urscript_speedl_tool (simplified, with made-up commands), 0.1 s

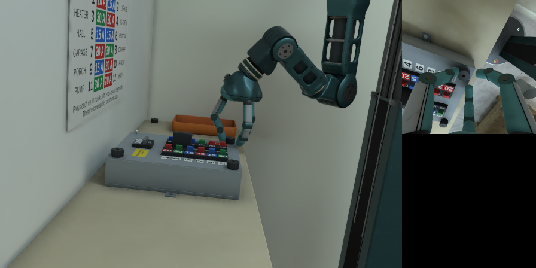R 107 222 947, -1 100 -1, 98 1 -20, 36, tips 0 -31 154, 21 12 152, -21 12 152. Base. Camera 300, 2 23 97, 100 -10 0

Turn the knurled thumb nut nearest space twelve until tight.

speedl(in_tool([-0.026, -0.098, 0.006, 0.00, 0.00, 0.00]), a=5)
rq_move(200)
set_thumb([0.000, 0.015, -0.006])
set_index([0.000, 0.000, 0.000])
set_middle([0.000, 0.000, 0.000])
set_base([0.003, 0.000, -0.01])
